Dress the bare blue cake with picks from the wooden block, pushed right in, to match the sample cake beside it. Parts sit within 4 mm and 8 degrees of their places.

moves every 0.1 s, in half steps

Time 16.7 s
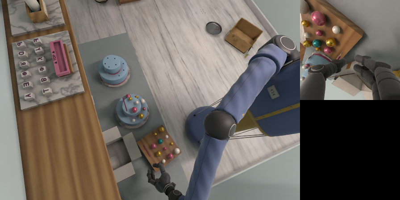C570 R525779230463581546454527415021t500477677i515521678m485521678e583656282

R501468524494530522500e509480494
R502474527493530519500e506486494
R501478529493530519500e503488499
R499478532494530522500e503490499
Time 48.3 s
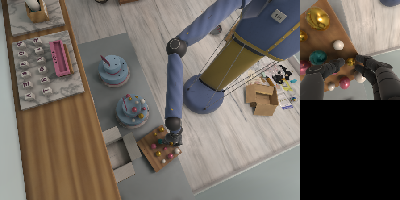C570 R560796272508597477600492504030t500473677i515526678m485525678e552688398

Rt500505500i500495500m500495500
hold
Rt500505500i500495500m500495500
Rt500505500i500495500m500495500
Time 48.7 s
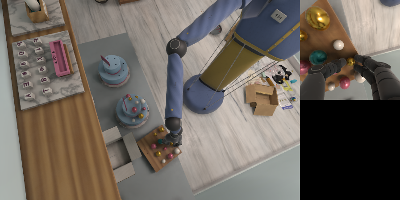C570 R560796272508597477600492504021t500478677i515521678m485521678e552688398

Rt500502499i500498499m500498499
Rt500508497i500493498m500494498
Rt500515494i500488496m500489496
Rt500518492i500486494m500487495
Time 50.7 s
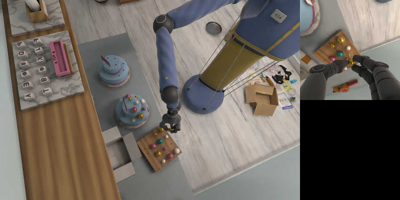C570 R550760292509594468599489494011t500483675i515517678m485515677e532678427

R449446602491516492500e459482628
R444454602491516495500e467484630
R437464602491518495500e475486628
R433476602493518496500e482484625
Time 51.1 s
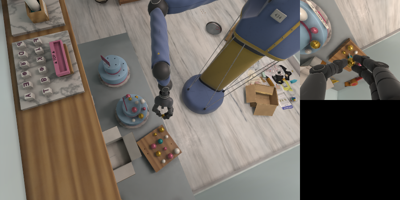C570 R538751313508592461597484482011t500483675i515517678m485515677e524674455

R429482597493518496500
R426490598493520496500
R425492595494520499500i500485494m500491497
R424496597496520500500
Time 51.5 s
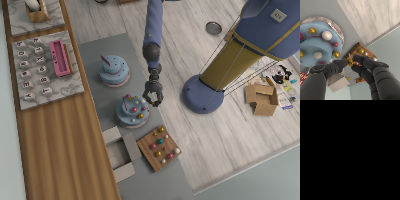C570 R521749333504589455593481470011t500483675i515517678m485515677e522670480

R424494594498520499500
R425492595498522499500
R427488596500522500500
R429484597502522501500e508462578
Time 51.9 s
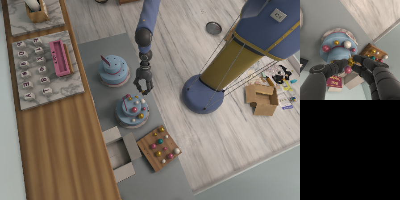C570 R502747356497589454586480454011t500483675i515517678m485515677e523664500

R428482599502524501500e509456573
R429478597504524500500
R433476597504524500500
R431476596507524500500
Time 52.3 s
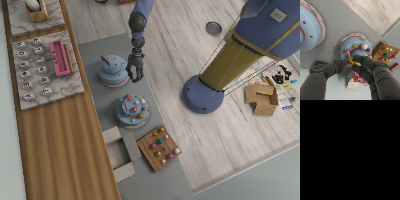C570 R486743376489590458577481439011t500483675i515517678m485515677e525655515

R431480596509522501500
R430482595509522501500
R430486598510524499500
R430494598511524497500
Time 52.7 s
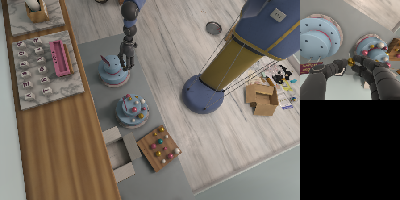C570 R470741397483593466565485426011t500483675i515517678m485515677e528649524

R430500595511522497500
R429508597511520497500
R426510593510520495500
R424514589510520495500
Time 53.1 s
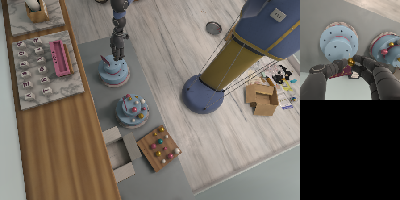C570 R453743417483595475553488416011t500483675i515517678m485515677e529646528

R424514573509518496500e490510475
R428514557509514496500e487516464
R438510537508510498500e483520455
R451508519
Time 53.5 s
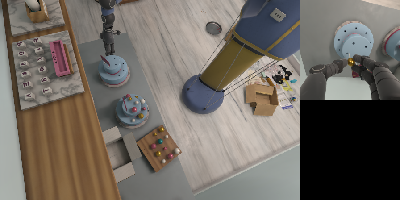C570 R438747428484597482545491411011t500483675i515517678m485515677e527648523

R469504504503502502500
R487498502
hold
hold
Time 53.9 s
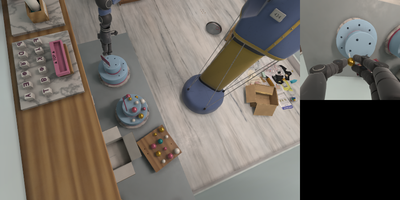C570 R434748429483597483544492411011t500483675i515517678m485515677e526649520

Rt500515494i500484493
hold
hold
R504498498
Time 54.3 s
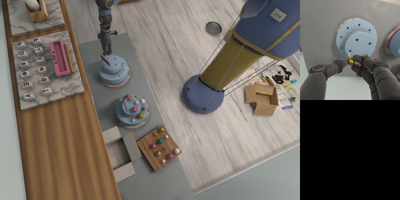C570 R435748428483597483544493411011t500482675i515517677m485515677e526649520

hold
R504496498
hold
hold
R506502501495500497500t500516493
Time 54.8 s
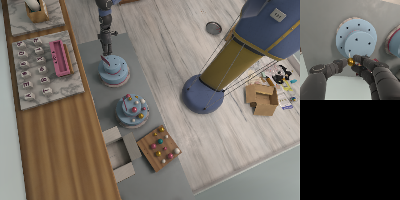C570 R435748428483597483544493411011t500482675i515517677m485515677e526650519

R509506501491500495500
R508510502
R506510501t500517493i500483493m500490497
R504512500
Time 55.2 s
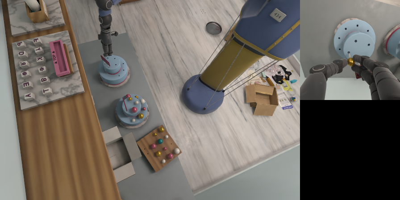C570 R435750428485597480544488411011t500482675i515517677m485515677e526650520

R503514499
R503514499
R503514502t500515494i500485494m500491497
R505522503
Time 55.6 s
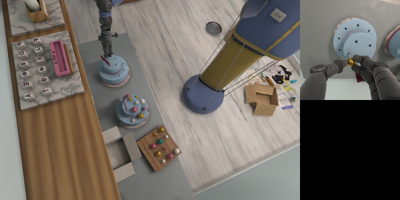C570 R435753428485597480544488411010t500483675i515517677m485515677e526651520

R503534502t500513495i500486494m500493497
R502542501
R503548502t500512495
R504546500t500514495i500485494m500492497
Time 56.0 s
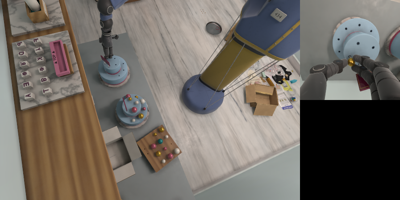C570 R435759428485597479544488411010t500483675i515517677m485515677e526653519

R504538500t500516493i500483493m500490496
R504526500t500518492i500481492m500488496
R507514500t500519491i500484494m500486494
R507504500500500500500t500521491i500482494m500485494
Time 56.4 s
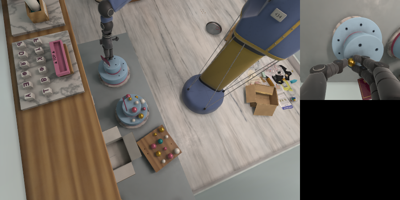C570 R435763428485597480544488411009t500484675i515517677m485515676e526655518

R506496499t500521490i500482493m500484493
R506494499t500522490i500481493
Rt500521490i500482493m500485494
hold
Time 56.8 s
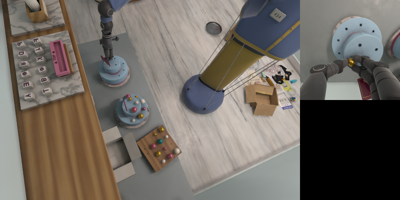C570 R435763428485597480544488411009t500484675i515517677m485514676e526654519

Rt500520491i500483494m500486495
Rt500515493i500487495m500490496
R504496500t500505498i500496499m500496499
Rt500499500i500501500m500501500
R504498500t500498500i500502500m500502500
Rt500498500i500503500m500503500
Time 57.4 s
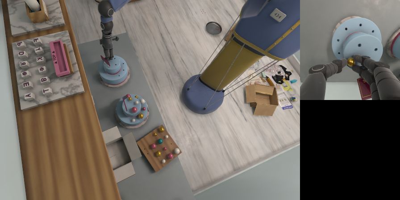C570 R435763428485597480544488411014t500481675i515519678m485516677e526654519

Rt500497500i500504500m500504500
Rt500494500i500506500m500508500
Rt500492501m500509501
Rm500506501
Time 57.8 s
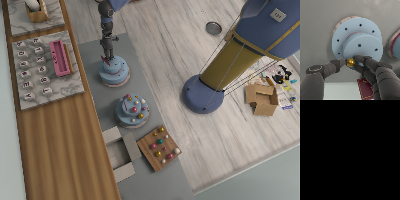C570 R435763428485597480544488411028t500474676i515525677m485525677e526654519

Rt500498501m500502501
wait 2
R504492500
R505476503
R509460505
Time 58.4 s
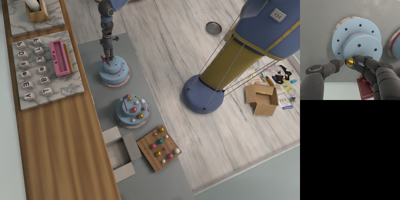C570 R436761428485597479544488411030t500473676i515525678m485526678e526654520

R522452506498500503500
R538452500493498507500
R556454481488494512500
R567456459483492516500
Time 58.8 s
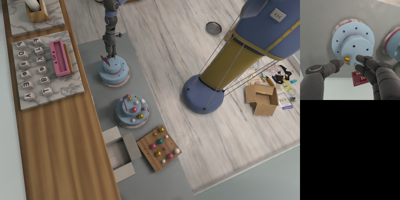C570 R440753428482595477545487412030t500473676i515525678m485526678e530647530

R575458438480490518500
R578462426477490519500
R579466417479490520500
R577468413477490521500
